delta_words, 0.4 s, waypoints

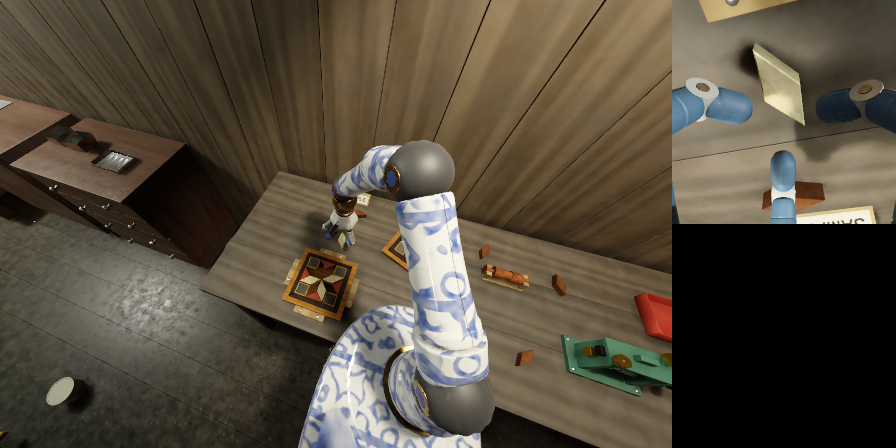R 27 741 450, 0 100 0, -46 0 89, 44, tips 0 -30 132, 26 15 133, -26 15 132. Base. Camera 1583, 0 83 56, 100 0 0

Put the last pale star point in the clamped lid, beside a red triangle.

R down 28 near 7 ccw 1t500502500i499499500m501499500
